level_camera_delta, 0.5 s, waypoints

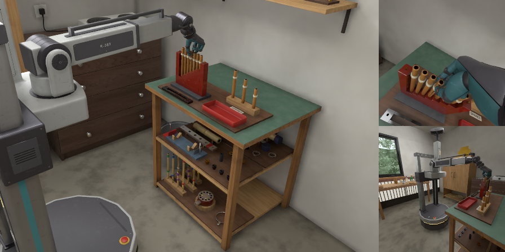R 35 602 1721, -15 97 18, 77 0 64, 8, tips 15 35 122, 23 59 122, 6 57 122, -8 29 69, -17 28 70. Base. Camera 828, 2 52 86, 100 -4 0

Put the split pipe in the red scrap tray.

R500474501500500500492t500508497i499496499m500497499r499500499l503501501 B500500500
